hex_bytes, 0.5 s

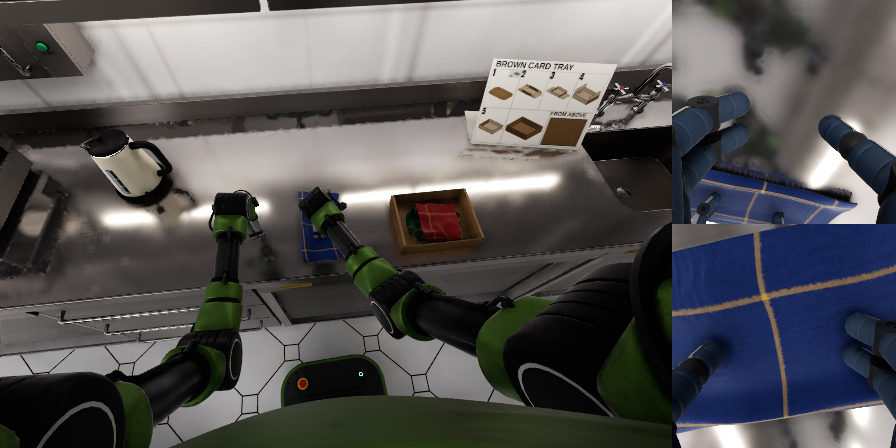R -52 899 499, 0 100 -1, 2 -1 -100, 80, tips 0 -49 146, 12 48 147, -12 48 147. L -252 852 468, 10 99 4, -33 0 94, 46, tips 0 32 145, 12 -31 147, -12 -31 147. Base. Camera 917, 0 88 48, 100 0 0

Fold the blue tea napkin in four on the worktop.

81E80177F7F87D87EF5DC8007F17F28008008008008008006DD7E08298147E983DA2C800800800800800800800800800800800800
